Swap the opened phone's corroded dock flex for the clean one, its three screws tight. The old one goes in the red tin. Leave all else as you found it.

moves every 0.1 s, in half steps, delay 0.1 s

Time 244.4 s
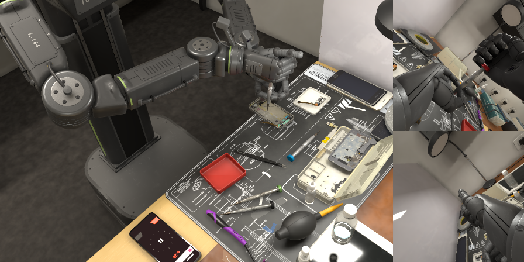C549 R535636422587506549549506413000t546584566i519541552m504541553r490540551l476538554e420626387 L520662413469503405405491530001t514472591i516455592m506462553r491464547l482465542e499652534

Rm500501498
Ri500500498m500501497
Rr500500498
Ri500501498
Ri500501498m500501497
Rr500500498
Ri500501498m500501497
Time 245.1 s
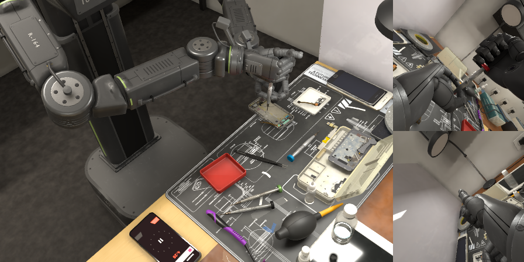C549 R535636422587506549549506413000t546584566i519540549m504540550r490539549l476538554e420626387 L520662413469503405405491530001t514472591i516455592m506462553r491464547l482465542e499652534

Ri500501498m500501497
Rr500501498 Lt500498499i500503498
Ri500501498m500501497 Lt501500500i500501500
Lt500501500i500499500
Rr500501498 Lt500502500i500498500
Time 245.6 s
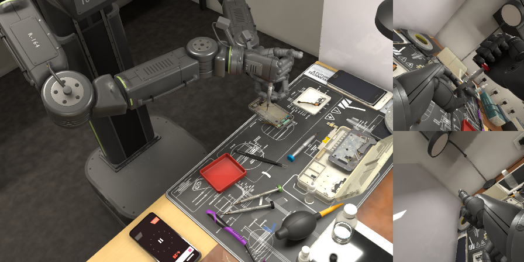C549 R535636422587506549549506413000t546584566i519539548m504539548r490538547l476538554e420626387 L520662413469503405405491530002t515473591i516454592m506462553r491464547l482465542e499652534

Rm500501497 Lt500502500i500497500
Lt500503500i500497500
Rr499501498 Lt500507500i499490499m500501503r500500502l500502502
Rm500501498 Lt500505500m500502506r500501503l500502505
Lt500502500m500502506r500502506l500501503
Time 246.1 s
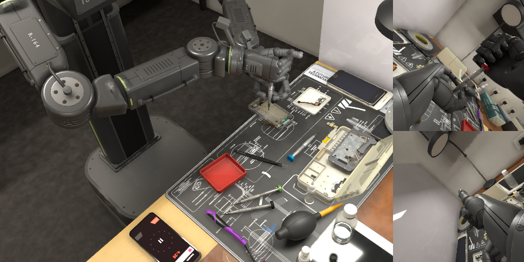C549 R535636422587506549549506413000t546584566i519539548m504538545r490537546l476538554e420626387 L520662413469503405405491530010t515478591i515447592m506463554r491464548l482466543e499652534

Rr500501498 Lm500500506l501501505
hold
Rr500501498 Lm500499503r500500502
Rr500501498 Li500501500r500500502
Ll500500501
Rr500501498 Lr500500502
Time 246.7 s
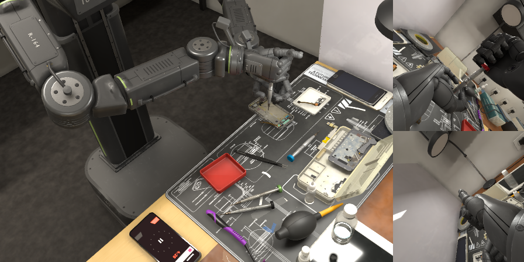C549 R535636422587506549549506413000t546584566i519539548m504538545r490537544l476538554e420626387 L520662413469503405405491530013t514478591i515443591m506463562r492466554l482467549e499652534

hold
Rr500501498 L498498502
L502498514e493502509
Rr500501498 L507498527e490500521
L513498545e486496536
Rr500501498 L514496553e485494542
L511496541e488496532
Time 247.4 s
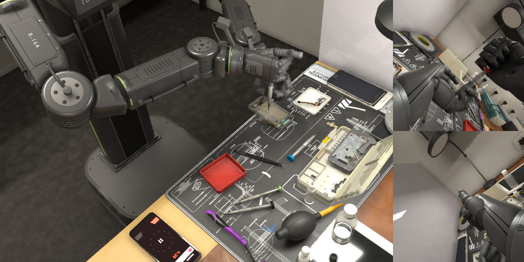C549 R535636422587506549549506413000t546584566i519539548m504538545r490536542l476538554e420626387 L522662417469503405405491530012t515478591i515444591m506463562r492466556l482467550e497651538

Rr500501498 Le492498515
L501498506
Rr500501498
hold
hold
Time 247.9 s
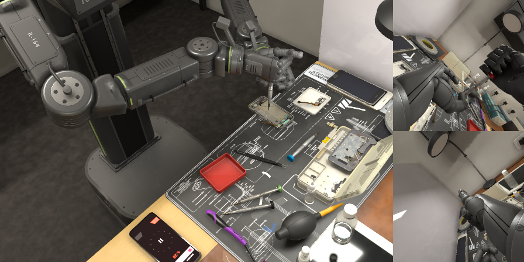C549 R535636422587506549549506413000t546584566i519539548m504538545r490536541l476538554e420626388 L523662422469503405405491530012t515478591i515444591m506463562r492466556l482467550e496651542

R500500502500502498500r500501498 L508498501493500491500
R504504504 L519502506488498485500
R509508505500504498500 L530510513490496485500
R511510507500506498500 L536514518497494492500
R513514509498508498500 L542512517500494496500
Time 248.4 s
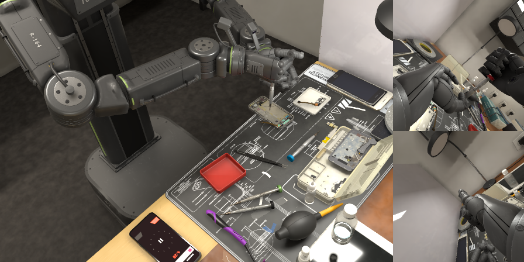C549 R536637422588505548547506412000t546584566i519539548m504538545r490535539l476538554e421628390 L527663423470500405405499530012t515478591i515444591m506463562r492466556l482467550e482659536

R517518512498508498500 L546508515500494500500
R522522514498510498500 L550506510
R522522514500510496500 L551506506500496500500
R522522514500512496500 L553504504500494500500
R520520514500510496500 L550506500
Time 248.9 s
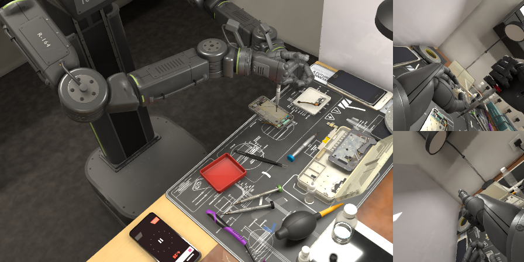C549 R540641424590504542542504409000t546584566i519539548m504538545r490535539l476538554e425631395 L536665425473500404404500527012t515478591i515444591m506463562r492466556l482467550e482659533

R516518512498508498500 L542506497500494500500
R513516509498506498500 L534506494500494500500
R511512507498506498500 L523506491500494500500
R509510507500506498500 L515506488500494500500
R507510505 L508506485500494498500
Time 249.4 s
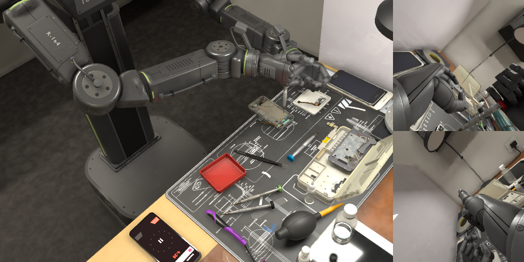C549 R544645426593502537537502407000t546584566i519539548m504538545r490535539l476538554e429634402 L546666425477500403403499523012t515478591i515444591m506463562r492466556l482467550e484660527

R505510506500504500500 L506506483502492498500
R502508504 L499506478e501502478
R500508502 L493506471e501502476
R498506500 L488506465500498500500e499504470
R498506500 L484506462
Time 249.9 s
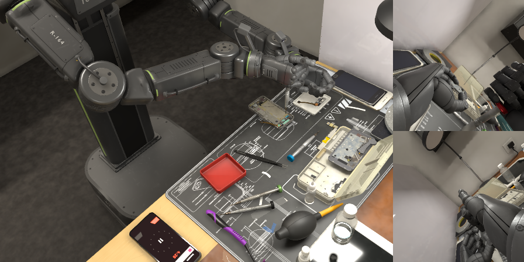C549 R546647427594502535535502406000t546584566i519539548m504538545r490535539l476538554e430635405 L547668421481500402402500519012t515478591i515444591m506463562r492466556l482467550e483661522

R498504500e504496500 L483506460
R498504500 L484504462
L487504473
hold
hold
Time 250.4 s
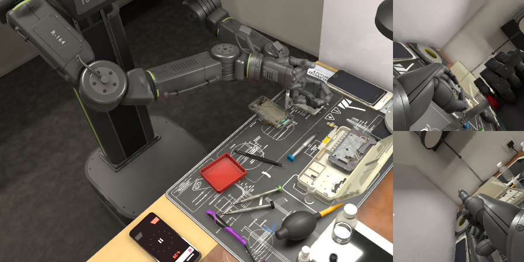C549 R546649427594502535535502406000t546584566i519539548m504538545r490535539l476538554e431635405 L545670413481500402402500519012t515478591i515444591m506463562r492466556l482467550e481661516

hold
hold
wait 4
R498502500
R498504498498500500500
R498504500
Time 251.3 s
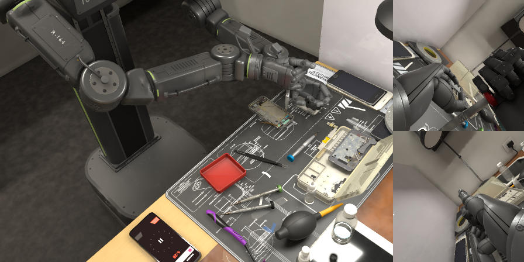C549 R546649427594502535535502406000t546584566i519539548m504538545r490535539l476538554e431635405 L544670412481500402402500519012t515478591i515444591m506463562r492466556l482467550e481662515

hold
hold
hold
hold
hold
hold
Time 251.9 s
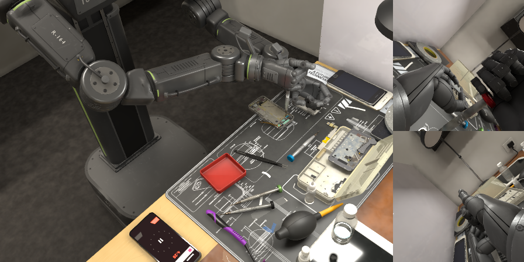C549 R546649427594503535535501406000t546584566i519539548m504538545r490535539l476538554e431635406 L544670412481500402402500519012t515478591i515444591m506463562r492466556l482467550e481662515

hold
hold
R496500500
hold
R496502500
R496502500
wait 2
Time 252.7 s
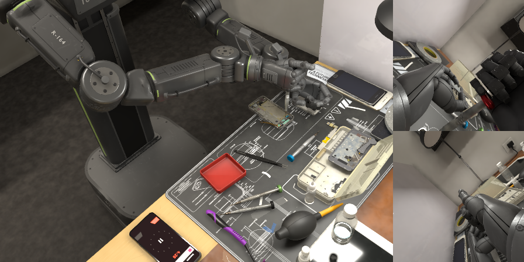C549 R546650427594503535535501406000t546584566i519539548m504538545r490535539l476538554e431635406 L544670412481500402402500519012t515478591i515444591m506463562r492466556l482467550e481662515

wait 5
R498500500
R498502500
hold
hold
R498500500
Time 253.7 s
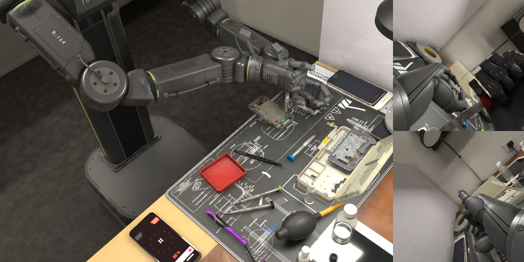C549 R546651427594503535535501406000t546584566i519539548m504538545r490535539l476538554e431636406 L544670412481500402402500519012t515478591i515444591m506463562r492466556l482467550e481662515

hold
hold
hold
hold
R498496500
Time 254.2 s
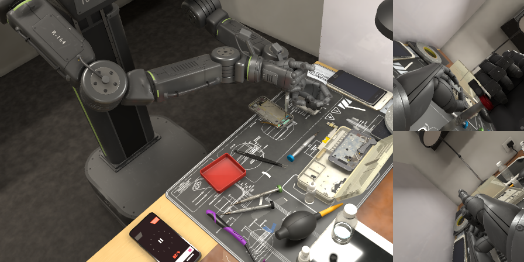C549 R546651427594503535535501406000t546584566i519539548m504538545r490535539l476538554e431636406 L544670412481500402402500519012t515478591i515444591m506463562r492466556l482467550e481662515

R498492500
hold
hold
hold
hold
R496498500
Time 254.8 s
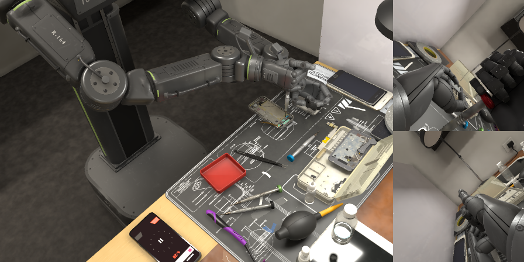C549 R546650427594503535535501406000t546584566i519539548m504538545r490535539l476538554e431635406 L544670412481500402402500519012t515478591i515444591m506463562r492466556l482467550e481662515

hold
hold
hold
hold
R498500500
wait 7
R496500500
R498502500
hold
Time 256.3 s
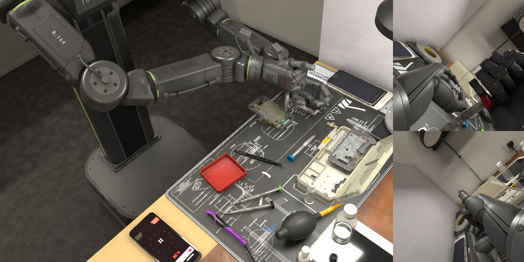C549 R546650427594503535535501406000t546584566i519539548m504538545r490535539l476538554e431636406 L544670412481500402402500519012t515478591i515444591m506463562r492466556l482467550e481662515

R498500502
hold
R496500500
hold
hold
hold
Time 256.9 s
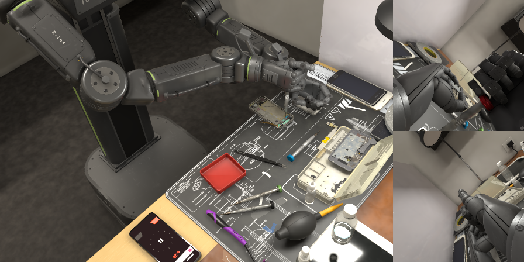C549 R546651427594503535535501406000t546584566i519539548m504538545r490535539l476538554e431636406 L544670412481500402402500519012t515478591i515444591m506463562r492466556l482467550e481662515

R498496500
R498492500
hold
hold
hold
hold
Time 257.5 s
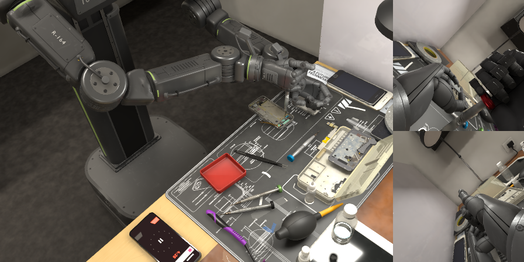C549 R546650427594503535535501406000t546584566i519539548m504538545r490535539l476538554e431636406 L544670412481500402402500519012t515478591i515444591m506463562r492466556l482467550e481662515

hold
hold
hold
hold
hold
R496500500
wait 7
R500498500
R500496500
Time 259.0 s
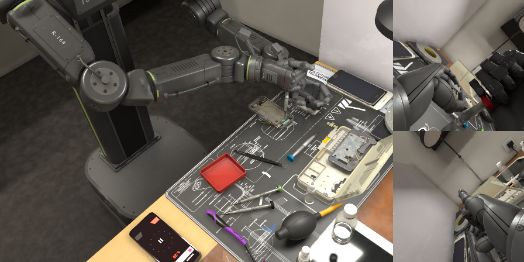C549 R546650427594503535535501406000t546584566i519539548m504538545r490535539l476538554e431636406 L544670412481500402402500519012t515478591i515444591m506463562r492466556l482467550e481662515

R500496500
R500498500
R498500500
hold
hold
hold
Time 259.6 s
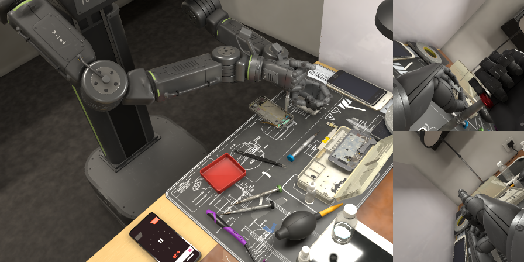C549 R547650427594503535535501406000t546584566i519539548m504538545r490535539l476538554e431636406 L544670412481500402402500519012t515478591i515444591m506463562r492466556l482467550e481662515

hold
hold
hold
R498500500
R498502502
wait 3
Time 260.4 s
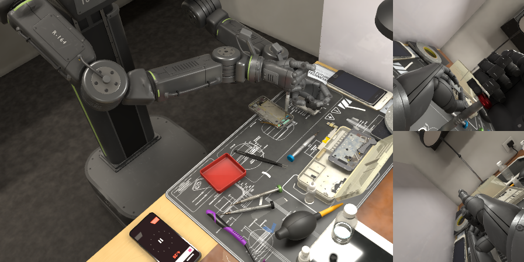C549 R547651428594503535535501406000t546584566i519539548m504538545r490535539l476538554e431636407 L544670412481500402402500519012t515478591i515444591m506463562r492466556l482467550e481662515

hold
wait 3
R496496500
R496492498
hold
hold
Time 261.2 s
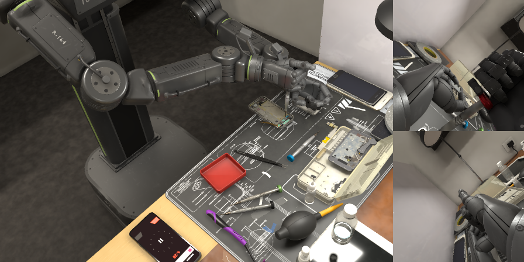C549 R546650428594503535535501406000t546584566i519539548m504538545r490535539l476538554e431636407 L544670412481500402402500519012t515478591i515444591m506463562r492466556l482467550e481662515

hold
hold
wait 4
R498500500
hold
hold
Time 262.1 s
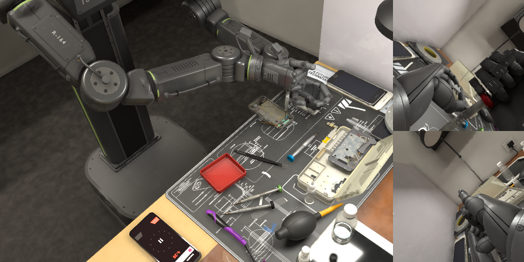C549 R546650427594503535535501406000t546584566i519539548m504538545r490535539l476538554e431636406 L544670412481500402402500519012t515478591i515444591m506463562r492466556l482467550e481662515

R498500500
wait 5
R496500500
hold
hold
R496500500
hold
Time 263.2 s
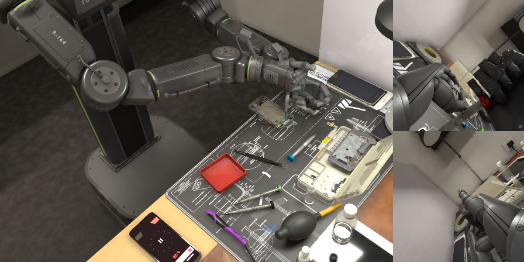C549 R546651428594503535535501406000t546584566i519539548m504538545r490535539l476538554e431636407 L544670412481500402402500519012t515478591i515444591m506463562r492466556l482467550e481662515

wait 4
R498498500 L503496522
L507496541500502500500
L508496551500516500500
L503498548500532500500
L490498537500542500500
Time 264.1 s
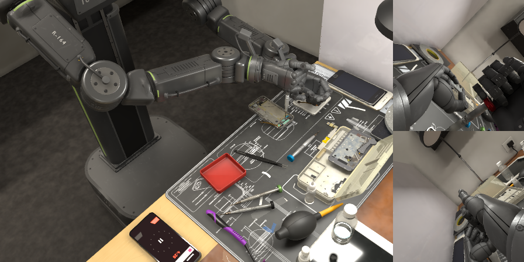C549 R546651428594503535535501406000t546584566i519539548m504538545r490535539l476538554e431636407 L545670417479500402402500521012t515478591i515444591m506463562r492466556l482467550e482661520

L475498527500546500500
L460498523500548500500
L452498518500550500500
L453500509500550500500
L459498497500548500500
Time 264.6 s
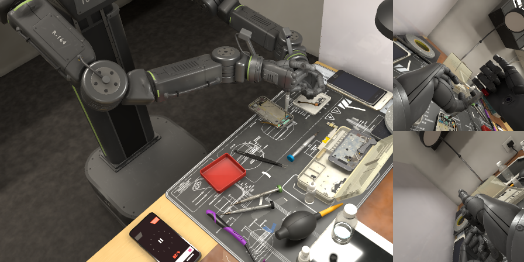C549 R546651428594503535535501406000t546584566i519539548m504538545r490535539l476538554e431636407 L539670424449500414414500551012t515478591i515444591m506463562r492466556l482467550e490658525

L468498488500538500500e540482477
L474498481500526498500
L480498484500514498500
L484498488
R498498500 L489498493500502500500
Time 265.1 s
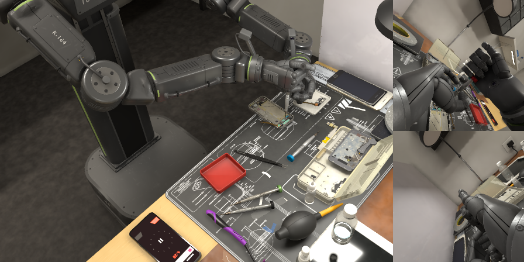C549 R546651428594503535535501406000t546584566i519539548m504538545r490535539l476538554e431636407 L532670422429500430430500571012t515478591i515444591m506463562r492466556l482467550e496655522

hold
hold
hold
Lt500497500i500502501
Lt500495500i500504501
Li500505500
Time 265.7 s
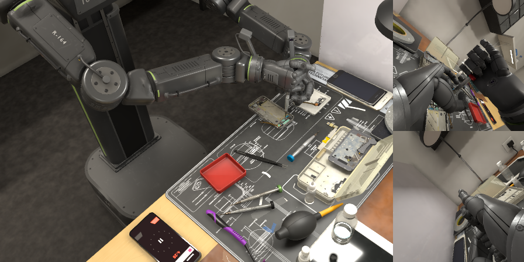C549 R547651428594503535535501406000t546584566i519539548m504538545r490535539l476538554e431636407 L531670422428500430430500572010t515476591i515445592m506463562r492466556l482467550e496655521

Li501505500
Lt500498500i501506500
Li501505500
Lt500498500i500505500
Rl500500499 Lt500498500i500500499
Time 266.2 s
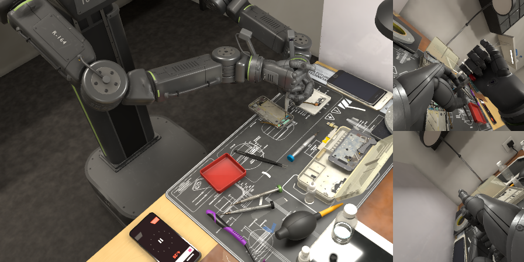C549 R547651428594503535535501406000t546584566i519539548m504538545r490535539l476538554e431636407 L531670422428500430430500572003t515473591i515451592m506463562r492466556l482467550e496655521

Lt500496500
Lt500496500
Lt500495500
Lt500499498i500503499
Lt501497497i501505498m500500498r500500498l500499499
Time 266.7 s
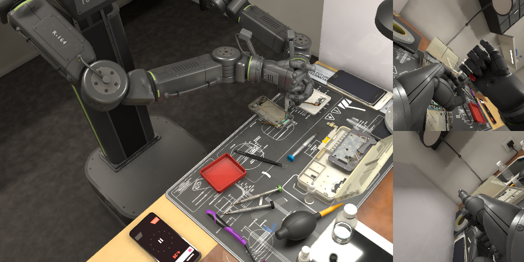C549 R547651428594503535535501406000t546584566i519539548m504538545r490535539l476538554e431636407 L531670422428500430430500572000t515469591i515451592m506463562r492466556l482467550e496655521

Lt501495496i502508497m500500497l501500498
Li501506497r500500497
Lt500494497i500506497m500500497l501500498
Li500506497m500500497r500500498l501500498
Lr500500498
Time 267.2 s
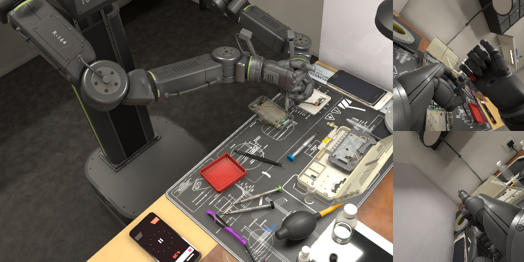C549 R547651428594503535535501406000t546584566i519539548m504538545r490535539l476538554e431636407 L531670421428500430430500572000t515469590i515453591m506463558r492466553l483467547e496655521

Lt501494498m500500497r500500498l500500498
hold
Lm500500498r500500498l500500498
Lm500500498r500500498
hold
Lt500497499i500503498
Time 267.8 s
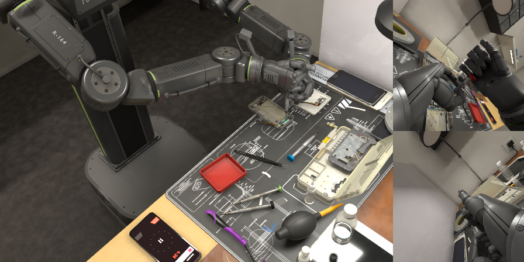C549 R547651428594503535535501406000t546584566i519539548m504538545r490535539l476538554e431636407 L531670422428500430430500572000t515469590i515453592m506463554r492467549l482467544e496655521

Lt500500499i500501500m500500501r500500501l500500501
Lt500501500i500499500
Lt500502500i500498500
Rl500500499 Lt500502500i500498500
Lt500503500i500497500
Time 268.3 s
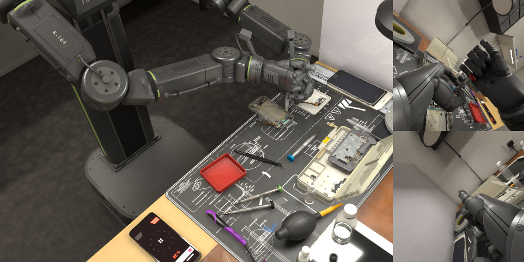C549 R547651428594503535535501406000t546584566i519539548m504538545r490535539l476538554e431636407 L531670422428500430430500572002t515471590i515451592m506463555r492467550l482467545e496655521

Lt500508501i499493499m500500503r500500502l500500501
Lt500506501m500500505l500500503
Li499495500m500500505
Lt500501500m500500504r500500502l500500503
Lm499500503
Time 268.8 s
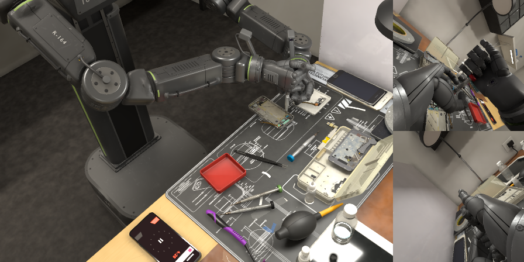C549 R547651428594503535535501406000t546584566i519539548m504538545r490535539l476538554e431636407 L531670422428500430430500572011t514477591i514444591m506463560r492467552l482467548e496655521

Lr500500502
Ll500500501
R496496500 Lm500500501r500500501
R496494500 Lr500500501
R498492498 L498496500r500499501
R498492498
hold
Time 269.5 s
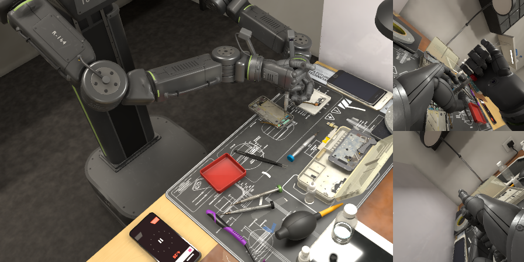C549 R546650428594503535535501406000t546584566i519539548m504538545r490535539l476538554e431636406 L531670422428500430430500572012t514478591i514443592m505463562r492467555l482467550e496655521

hold
hold
hold
hold
hold
hold
